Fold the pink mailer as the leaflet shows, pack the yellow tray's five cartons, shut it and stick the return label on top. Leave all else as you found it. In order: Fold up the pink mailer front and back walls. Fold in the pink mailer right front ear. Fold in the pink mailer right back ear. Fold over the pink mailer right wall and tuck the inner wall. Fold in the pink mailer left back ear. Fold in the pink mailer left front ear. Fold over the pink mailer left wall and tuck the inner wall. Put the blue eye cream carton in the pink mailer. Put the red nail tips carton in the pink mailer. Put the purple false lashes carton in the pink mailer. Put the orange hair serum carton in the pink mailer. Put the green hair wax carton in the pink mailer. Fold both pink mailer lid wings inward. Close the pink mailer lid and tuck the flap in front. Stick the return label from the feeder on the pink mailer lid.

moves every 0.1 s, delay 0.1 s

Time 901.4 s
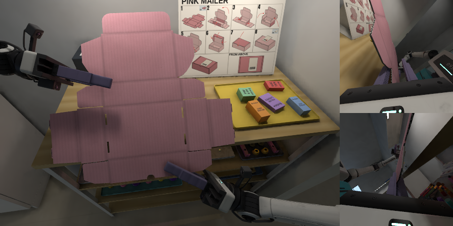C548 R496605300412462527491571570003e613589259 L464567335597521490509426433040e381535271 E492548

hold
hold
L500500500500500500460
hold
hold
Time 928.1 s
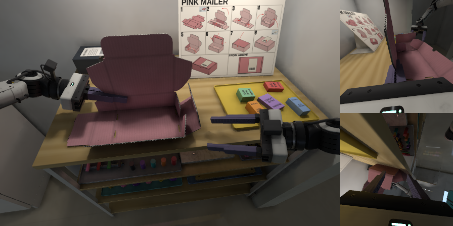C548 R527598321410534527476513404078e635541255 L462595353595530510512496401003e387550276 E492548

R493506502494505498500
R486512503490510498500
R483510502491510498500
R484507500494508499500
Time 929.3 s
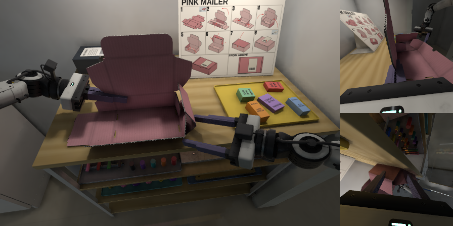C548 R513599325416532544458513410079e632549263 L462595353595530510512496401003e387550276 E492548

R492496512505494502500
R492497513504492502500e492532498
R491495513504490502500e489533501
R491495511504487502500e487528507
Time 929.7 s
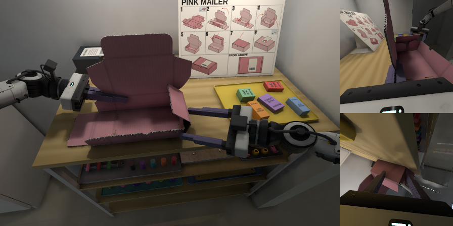C548 R509597330411527536468518407079e629559263 L462594353595530511513496401003e387550276 E492548

R492494509504488501500e488519510
hold
R497498502501499500500 L501503499
hold
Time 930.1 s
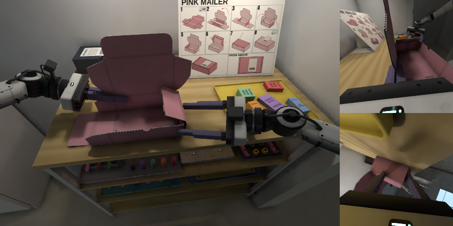C548 R507596332406525524481522404079e625568265 L462595353594531512514496401003e386550275 E492548

hold
R497495500507498499500
R496492499513495497500
R495491499512494495500
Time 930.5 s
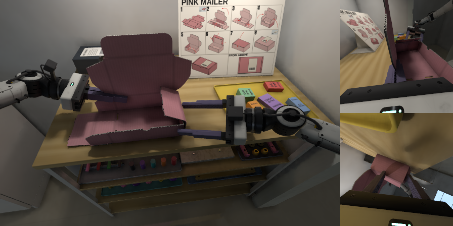C548 R506594332406525523484528405079e625568265 L462595353594531512513496401003e387550275 E492548

R494492499510493494500
R492495499507492490500
R489498499504492487500
R488499498503492485500
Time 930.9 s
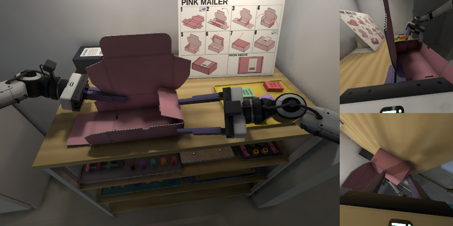C548 R505592331408534517498541409079e624566269 L461595354595530512514497401003e386550275 E492548

R488500497502492484500
R489501498501492483500
R493503500500493482500
R497503501501493483500
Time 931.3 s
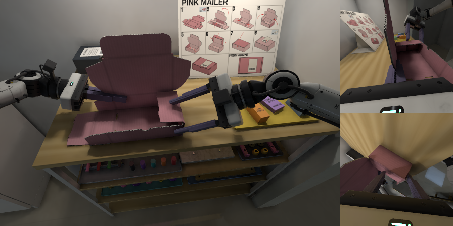C548 R501592331418556509518541411079e619562280 L462595354594531512513497401003e387550276 E492548

R500503501502493484500
R502503501502494485500
R503504501502496487500
R503505500502495488500
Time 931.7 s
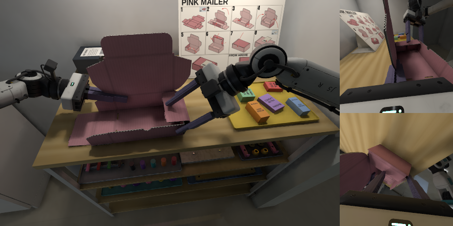C548 R501593331434575503537536414079e610557293 L462595354594531512514497401003e386550275 E492548

R503507500502494487500
R503507500503493487500
R505507500503493489500
R506506499504491490500
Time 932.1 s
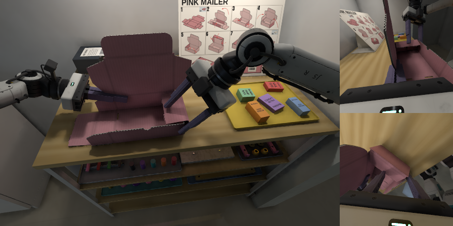C548 R502595331446584501549533420079e605555298 L462595354594531512514497401003e387550275 E492548

R507505498504488489500
R507505497504486489500
R507506498504486490500
R505505499503490494500 L500503498
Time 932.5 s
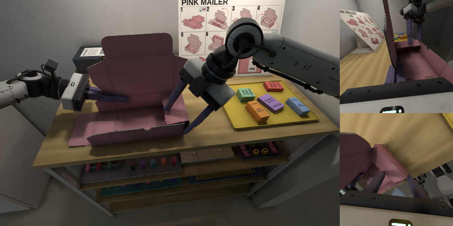C548 R504595330458591500567531432080e600552302 L463595354594531512514496401003e386550275 E492548

R503505499500496497500
hold
hold
R503504498500496496500
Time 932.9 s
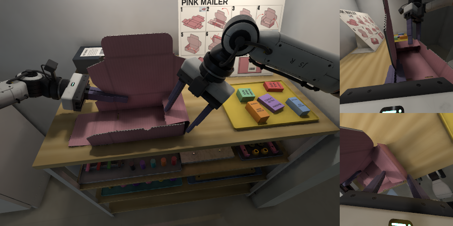C548 R504595331460592500571531437079e598551303 L463595354594531512514496401003e386550275 E492548

R505503498502492494500
R506503498503488493500
R506502499503485492500
R506502500504484492500
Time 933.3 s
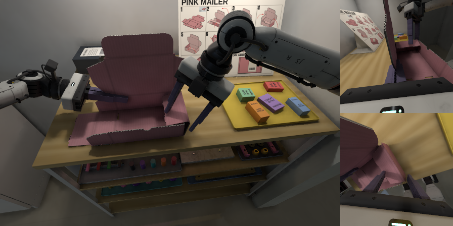C548 R506595331467594500581528449079e596550304 L463595353594531511513496401003e387550276 E492548

R505502501504483492500
R504502501504483491500
R503501502505484491500
R503501502505484491500
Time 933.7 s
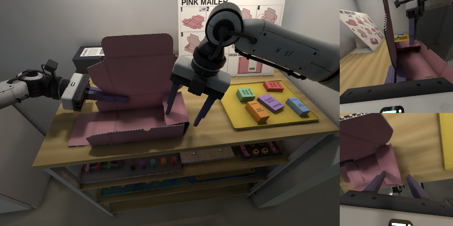C548 R507595332479598501594521472079e592547307 L463595353595531511513496401003e387550276 E492548

R502500503506484491500
R501500503506484491500
R501499503506485491500
R501499504507485491500
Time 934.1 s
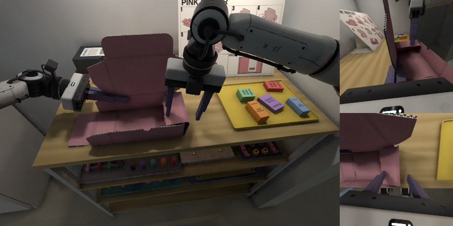C548 R508593334492599508600508499079e585542311 L463595353595531511513496401003e387550276 E492548

R501499504507486491500
R502500502504491494500
hold
hold
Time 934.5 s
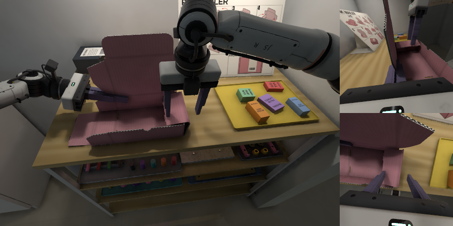C548 R508592335498599514599501512079e582540312 L463595353595531511513496401003e387550276 E492548

hold
R500504499499498504462
R499505498498496509500
R498506498497497512500
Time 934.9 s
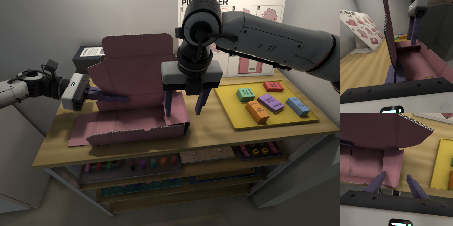C548 R508593335493599514599505514078e584541311 L463595353595531511513496401003e387550276 E492548

R497507498497498513500
R497510499497498512500
R495511499498497512500
R494510498499498507500
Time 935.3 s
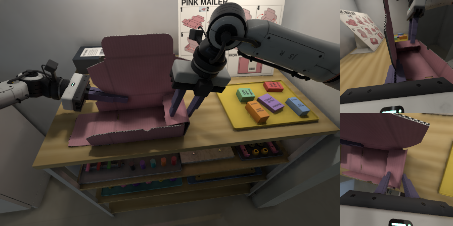C548 R505594335470595509594528517042e595547306 L463595353594531511513496401003e387550276 E492548

R495510498499499500500
R497511498500500492500
R500513498501501486500
R501513499502502484500
